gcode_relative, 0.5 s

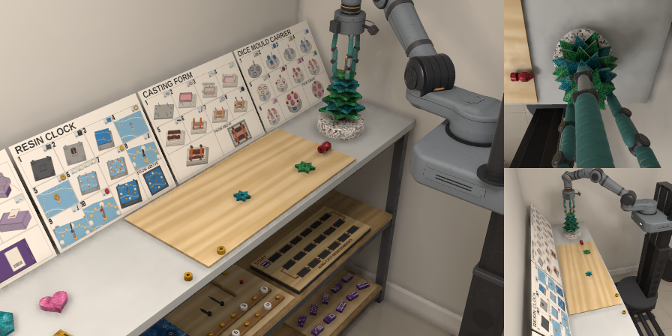R 619 -279 221, 0 1 -100, 70 -71 0, 57. Base. Camera -416 1493 1075, 54 -66 -52, -78 -63 1

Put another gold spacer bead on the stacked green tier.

G91 G1 X-5.7 Y5.6 Z19.8 A0.0 B0.0 C0.0 S61.0
